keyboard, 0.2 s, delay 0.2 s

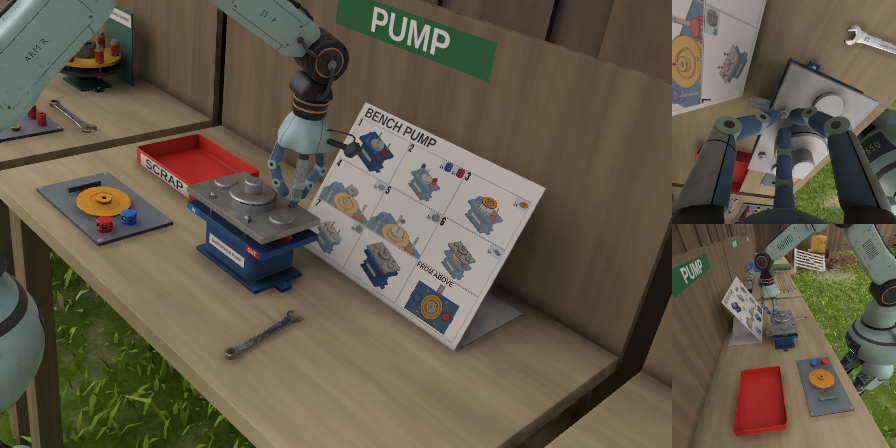R -3 601 1211, -8 100 0, -81 -6 -58, 17, tips 0 -16 147, 14 8 147, -14 9 147. Base. Camera 758, 6 48 88, 99 -12 0

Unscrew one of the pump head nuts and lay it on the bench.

> a1 f6
